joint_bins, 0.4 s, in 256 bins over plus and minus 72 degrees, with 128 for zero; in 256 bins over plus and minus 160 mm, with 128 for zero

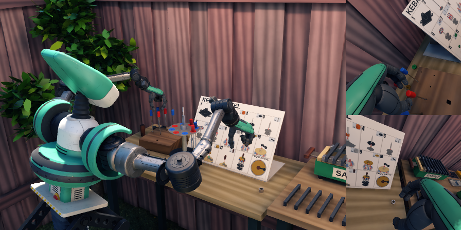R joints 111 84 -80 108 -103 75 -132, 541 -393 242, 5 16 -99, 94 -34 0, 45, tips 15 17 124, 24 76 125, 7 77 125, -10 40 66, -21 39 60. L joints 123 53 -103 84 96 -57 9, 653 241 211, 1 0 -100, -92 38 -1, 29, tips 15 -25 124, 24 -69 125, 6 -69 126, -10 -40 66, -21 -39 60. Torso joints 168. Base. Camera -529 -1230 888, 61 70 -36, 74 -67 -5

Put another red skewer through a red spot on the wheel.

128 128 128 128 128 128 128 118 128 128 128 128 128 128 128 128 128 128 128 128 128 128 128 124 129 127 130 125 132 129 41 128 123 128 128 132 128 128 134 128 128 128 128 128 128 128 128 128 128 128
